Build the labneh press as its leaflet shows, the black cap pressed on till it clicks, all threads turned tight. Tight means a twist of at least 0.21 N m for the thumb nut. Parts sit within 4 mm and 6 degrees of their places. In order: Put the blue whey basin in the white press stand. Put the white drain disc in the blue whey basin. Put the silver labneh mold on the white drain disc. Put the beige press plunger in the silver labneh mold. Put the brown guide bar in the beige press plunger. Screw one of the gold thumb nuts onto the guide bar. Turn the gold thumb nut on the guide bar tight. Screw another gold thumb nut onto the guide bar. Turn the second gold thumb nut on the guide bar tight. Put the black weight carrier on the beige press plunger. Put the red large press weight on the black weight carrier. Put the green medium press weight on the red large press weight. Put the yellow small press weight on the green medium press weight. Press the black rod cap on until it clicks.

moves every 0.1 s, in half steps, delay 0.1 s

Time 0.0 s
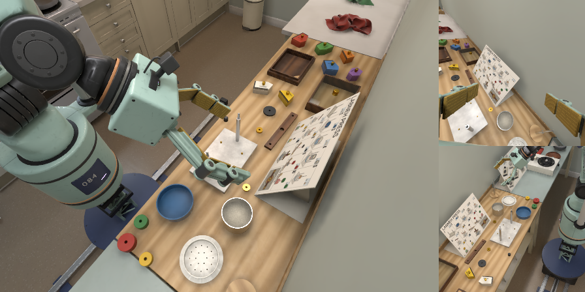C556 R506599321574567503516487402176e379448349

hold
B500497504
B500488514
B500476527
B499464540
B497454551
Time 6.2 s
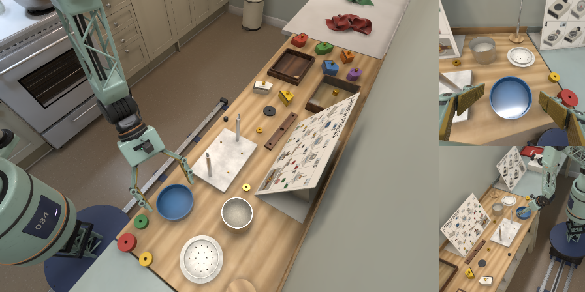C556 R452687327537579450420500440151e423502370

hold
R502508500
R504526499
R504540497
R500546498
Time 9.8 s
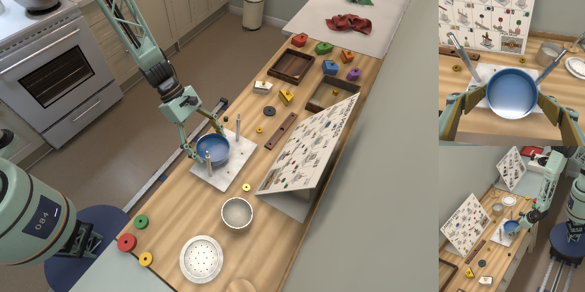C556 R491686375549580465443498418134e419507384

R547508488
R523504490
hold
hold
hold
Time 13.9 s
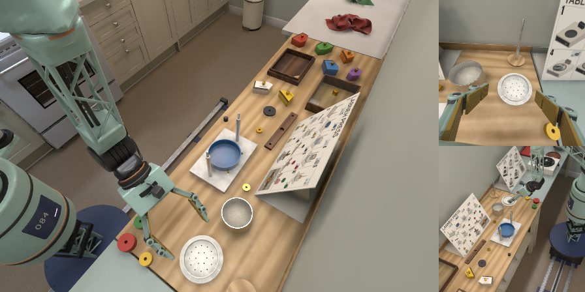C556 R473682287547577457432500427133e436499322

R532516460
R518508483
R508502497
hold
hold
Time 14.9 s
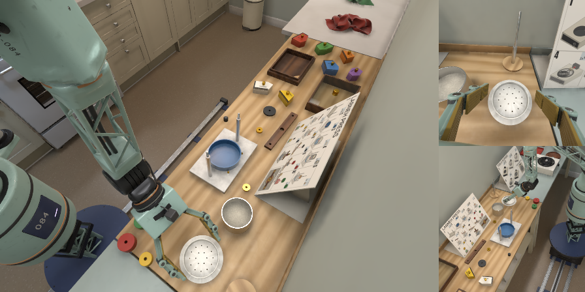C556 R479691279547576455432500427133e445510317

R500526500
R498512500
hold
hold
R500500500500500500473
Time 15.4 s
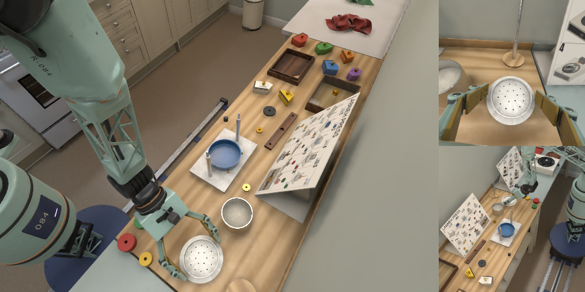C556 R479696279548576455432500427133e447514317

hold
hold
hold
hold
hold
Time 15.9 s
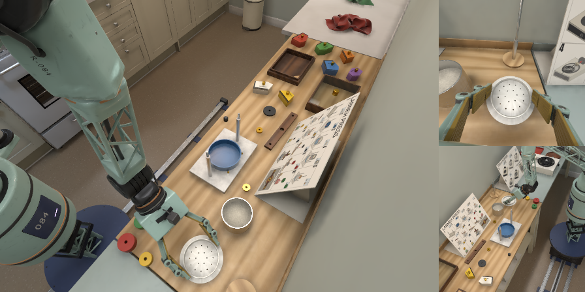C556 R479696279548576455432500427115e447514317

hold
hold
R500478502
R501452508
R502428526
R505418546500498500500
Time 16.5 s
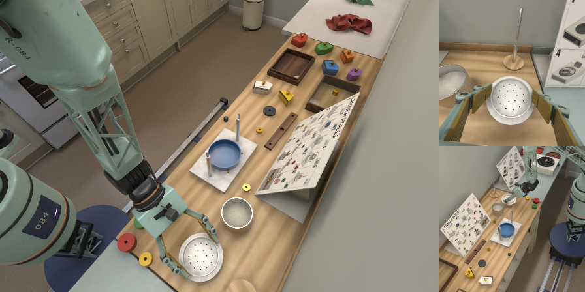C556 R479687282548576456432500427115e440504319

R508414560500496500500
R509416567500496500500
R512422573500496500500
R510426577500496500500
R511430581500494500500
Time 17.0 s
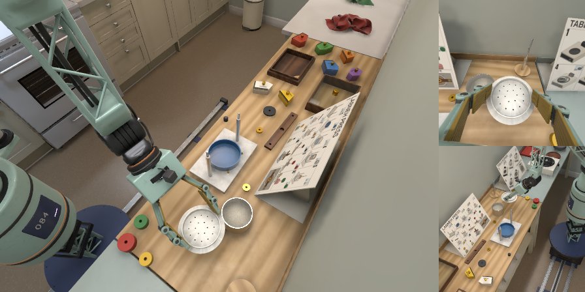C556 R481664300549576457434500425115e418484332

R513434583500494500500
R514438587500494500500
R513444591500494500500
R513450595502494498500
R514458597502494498500
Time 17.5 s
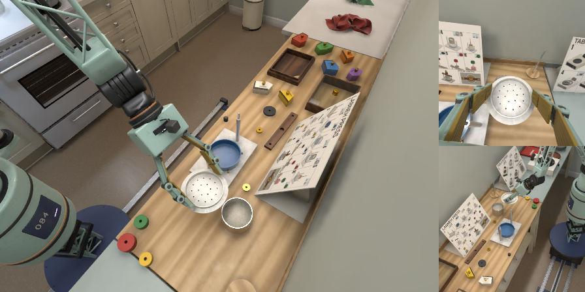C556 R484648325551576459438500421115e401474344

R516466601500494500500
R517474603500494500500
R517484605502494500500
R517492603502494498500
R515504605502492498500
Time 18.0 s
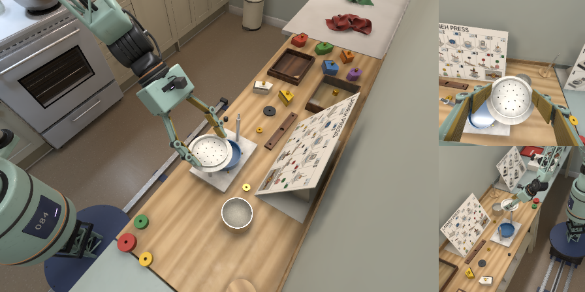C556 R488642353552576461441499419115e395474358

R517514603
R517522594502496500500
R517530582502496500500
R516544550
R517560516
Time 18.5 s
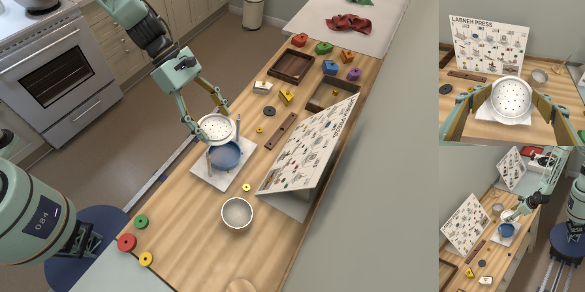C556 R492649376553576462443498418115e399483373

R517574493
R516582487
R516584485
R516582485
R512568488
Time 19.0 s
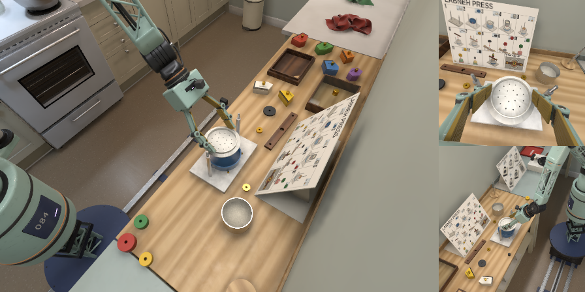C556 R497671374554576463444499417115e414498379

R509550491
R505526493
hold
hold
hold
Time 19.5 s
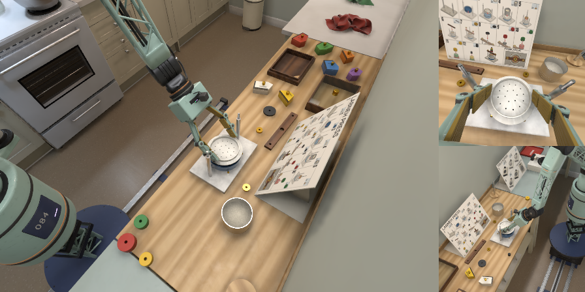C556 R499678373554576464444500417115e418503381

R500512498
R498524498
R500528500
R500522500500500500510
R500512500500500500506
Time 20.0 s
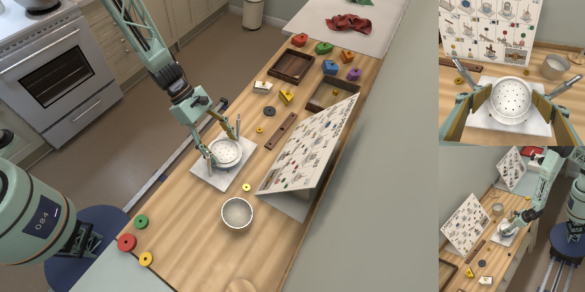C556 R499683373554576463444500417115e421507382

hold
hold
hold
hold
R487482508
R470462517
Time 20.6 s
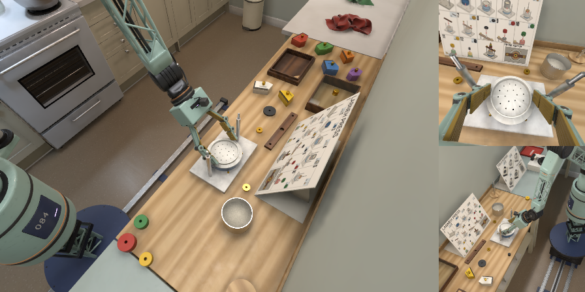C556 R498683373554576463444500417121e420507383

R455454519
R447460509
R443464475501500504500
R450464439503500506503
R475472409
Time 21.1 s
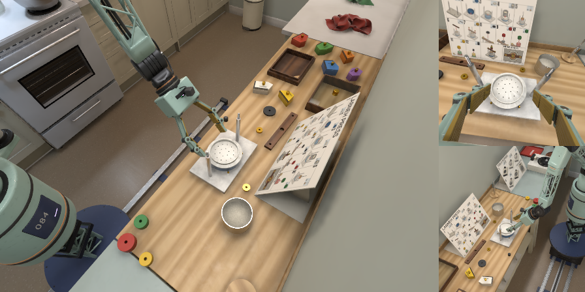C556 R485672372554576465445501416121e409494379

R498482397503502506500
R519488392501502508500
R533490393501502508500
R540496398503502506500
R547500401503500504500
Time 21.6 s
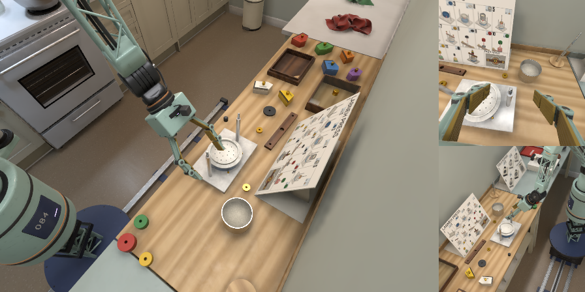C556 R488668344550580467445500416124e415487355

R551504405501500504500
R556506408501500504500
R557514412
R551520417502500500500
R539528441
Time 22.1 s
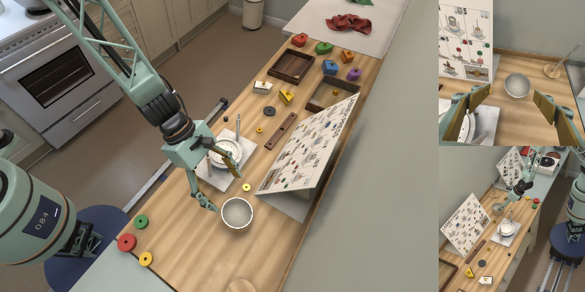C556 R503670319547583469445500416124e424490334

R523528466500500498500
R510518488
hold
hold
hold
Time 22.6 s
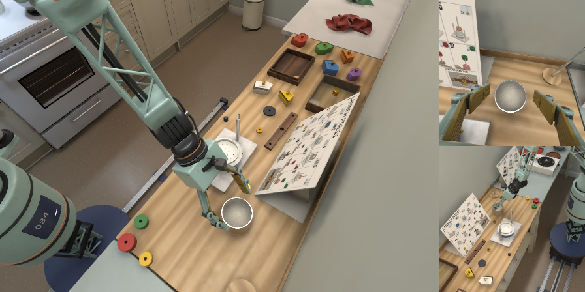C556 R507675312547583470445500416124e429493331

R502518502
R500538502
R502550502
R500548500
R500538500
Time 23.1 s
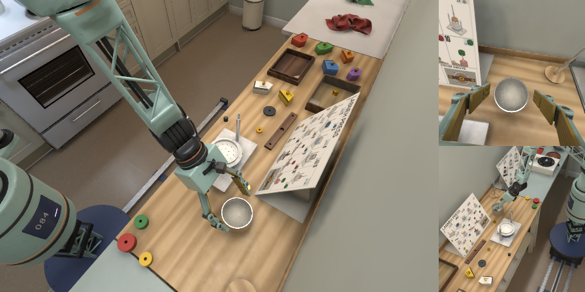C556 R508683312547583469445500416124e435501332

R498528500
R498514500
hold
hold
R500498500500500500470
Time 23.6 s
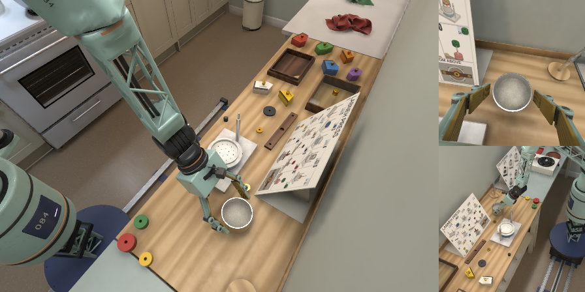C556 R507688312547583469445500416124e438504333

R500500500
hold
hold
hold
hold
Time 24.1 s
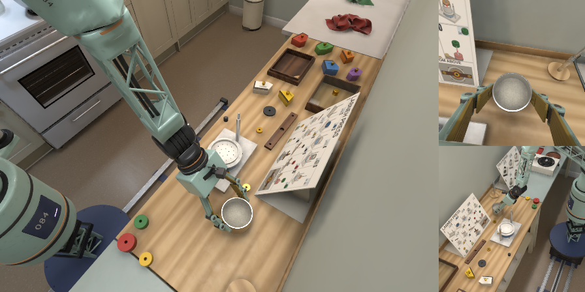C556 R507688312547583469445500416104e438504333

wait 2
R503478504
R506454511
R514436534
R526428559
R529430576
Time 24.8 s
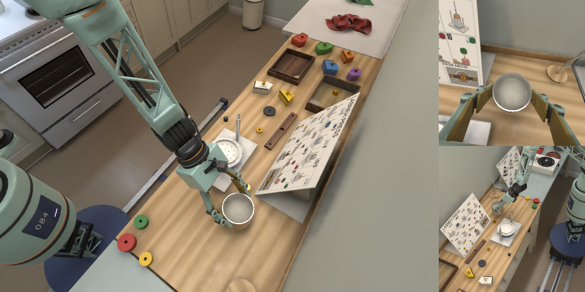C556 R510678317547583470445500416104e430496336

R527432583
R522436586
R512438589
R500442591
R491448593
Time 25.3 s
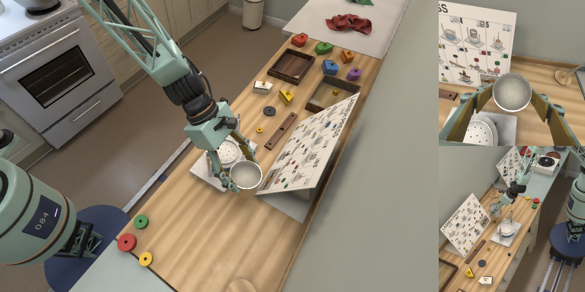C556 R515661340546583469445499417104e418488349

R476456593
R462466591
R449484587
R442504580
R449534563
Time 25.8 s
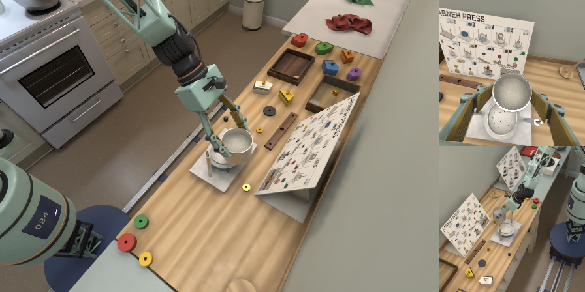C556 R505653365548582469445500416104e407484363

R459558545
R476562524
R489546510
R496524501
hold
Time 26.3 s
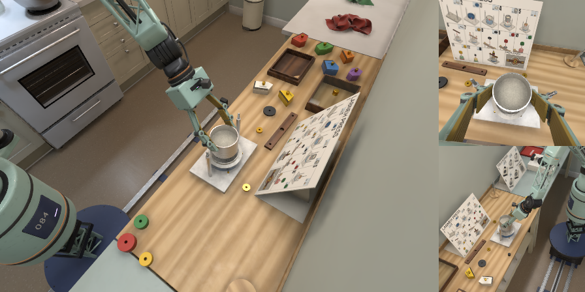C556 R498666374547582469445500416104e412492372

hold
hold
R500508500
R500518500
R500520500
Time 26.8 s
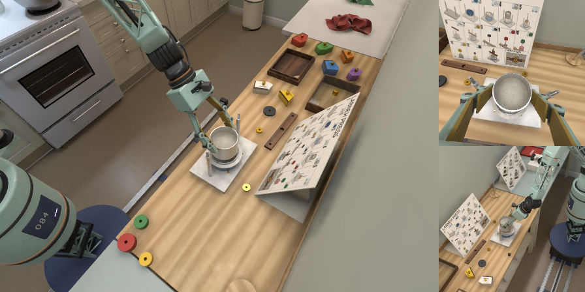C556 R498668374547583469445500416104e413493372

R500516500
R498512500
R500516500500500500513
hold
R500502500
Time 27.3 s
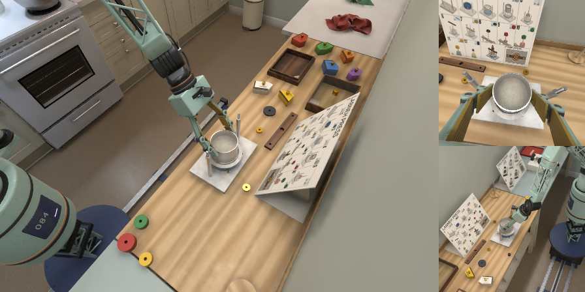C556 R498673374547583469445500416110e416496374

hold
hold
hold
hold
R489480508
R476458514
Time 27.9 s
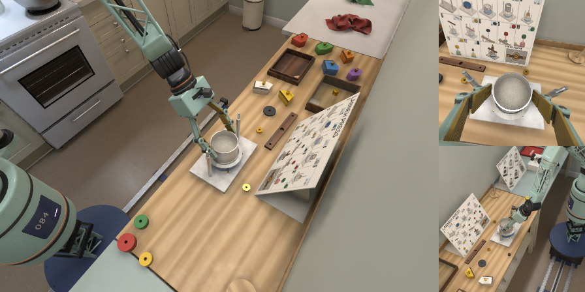C556 R497673374547583469445500416117e414495373

R464440518
R463434510
R465430481500504502500
R472432450
R483448420498506502500
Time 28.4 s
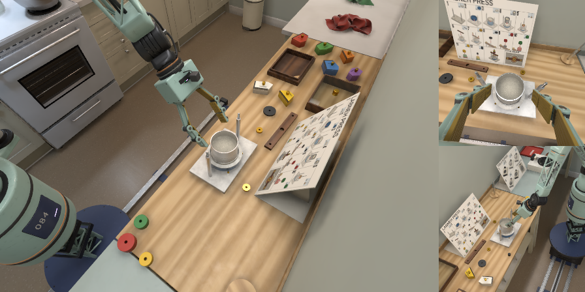C556 R488655374548583469445501417117e400480366

R492462402498506502460
R501476392498506502460
R505484390498508500460
R509494391498508500500
R511498391496506501460
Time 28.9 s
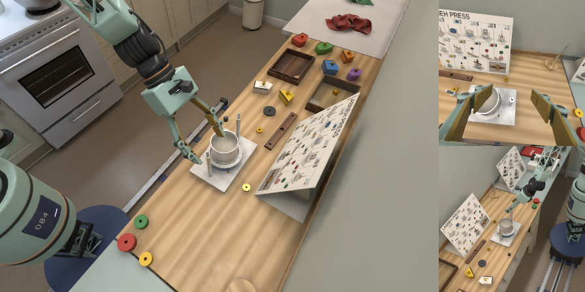C556 R488647346545583468441501419098e398473348

R513500391496506501460
R513504393498506498473
R515510392498506498500
R513512395498506498500
R515514394496506499500
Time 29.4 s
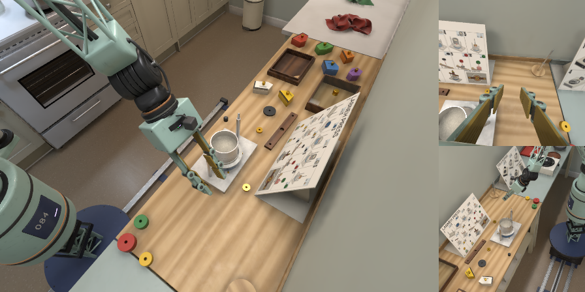C556 R491648316544583466437501422050e403473331

R517518394496506499500
R518522396498506498500
R516524396498506498500
R516528398498506498500
R518532398498506498500
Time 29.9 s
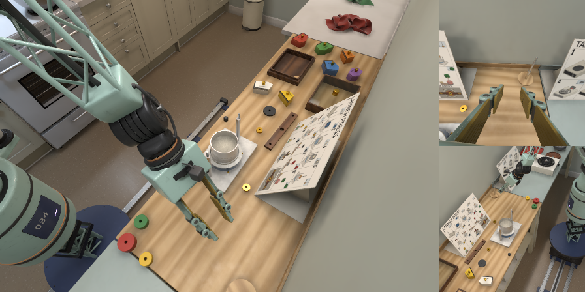C556 R496654287542583463434500425050e412478314

R515538402
R512542411498504498500
R510540434
R505532459
R503516481
